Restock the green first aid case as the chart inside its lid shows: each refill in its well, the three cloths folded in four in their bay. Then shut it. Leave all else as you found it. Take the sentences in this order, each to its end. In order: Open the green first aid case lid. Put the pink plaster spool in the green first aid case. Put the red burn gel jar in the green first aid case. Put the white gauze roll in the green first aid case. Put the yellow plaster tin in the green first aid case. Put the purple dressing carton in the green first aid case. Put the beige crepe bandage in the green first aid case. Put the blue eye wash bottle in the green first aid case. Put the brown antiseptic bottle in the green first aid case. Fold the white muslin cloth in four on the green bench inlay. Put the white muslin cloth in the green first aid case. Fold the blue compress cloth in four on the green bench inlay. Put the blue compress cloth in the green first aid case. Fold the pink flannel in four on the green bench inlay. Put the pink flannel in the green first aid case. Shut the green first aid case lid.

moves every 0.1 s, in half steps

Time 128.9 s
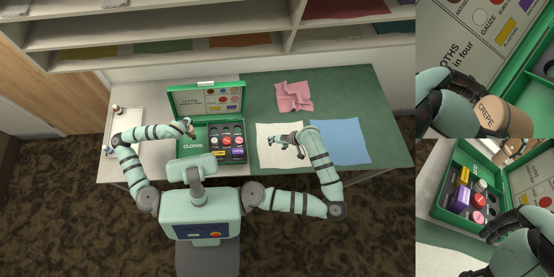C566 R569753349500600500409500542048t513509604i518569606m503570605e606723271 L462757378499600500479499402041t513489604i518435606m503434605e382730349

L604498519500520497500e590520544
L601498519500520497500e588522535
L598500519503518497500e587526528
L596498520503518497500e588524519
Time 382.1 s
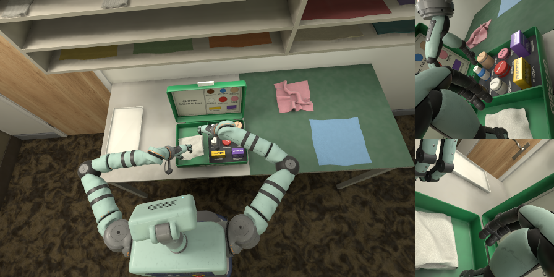C566 R482754366489599504416489553045t512511604i518568605m503568605e566715311 L458753340509599506419511442036t512485605i518436606m503436605e362714310

R504492520502470496500 L533494474500530503500t501503500i500498500m500498500
R504492520502470496500t500499500m500501500 L532494475500528503500
R503494519500472494500 L530494474498528504500t500503500i500497500m500497500
R503494519499472496500m500501500 L530494474498530504500t500502500
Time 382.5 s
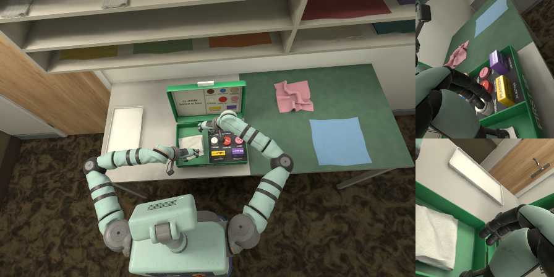C566 R483753371492600502406492532047t512510604i518569605m503569605e561717314 L465753335507600503408508462041t513488605i518434606m503434605e367714314

R504494517499470496500m500501500 L533494474498530504500t500502500i500497500m500497500
R503494519502470496500t500499500i500501500m500501500 L533492474498528504500t500502500
R503494519502472496500m500501500 L533492474500528503500t500503500i500497500m500498500
R504494517500474494500m500501500 L532494475500528503500m500498500
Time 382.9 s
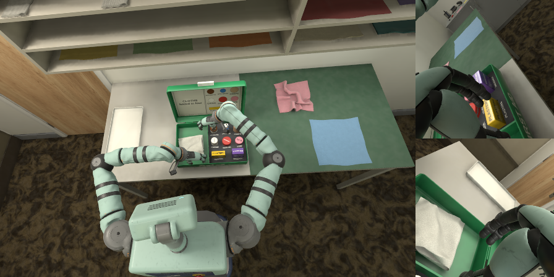C566 R484752375495600500401495509048t512509604i518570605m503570605e554719319 L472752329504600501401504483046t513490605i518431606m503431605e375714317

R502492514500478494500 L524496479500524503500
R499494508500484497500 L515496484500516503500
R500496503 L508496491500508500500
R502496499502498499500 L503496495
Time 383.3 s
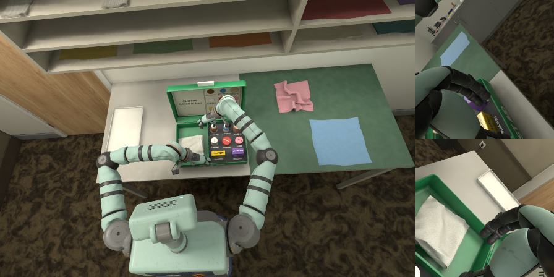C566 R484752378497600499400497497049t512509604i518570605m503570605e548718321 L476752326503600501400503497049t513491605i518430606m503430605e380714319

hold
L499496498500500500500
hold
hold
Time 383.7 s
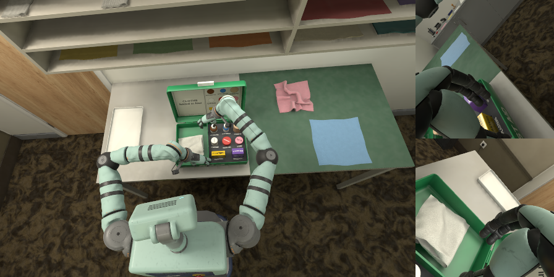C566 R485752378497600500400497497049t512509604i518570605m503570605e548718321 L476751326503600500400503497049t513492605i518430606m503430605e380714319

hold
B500498500
B501492500
L502498496 B501485500
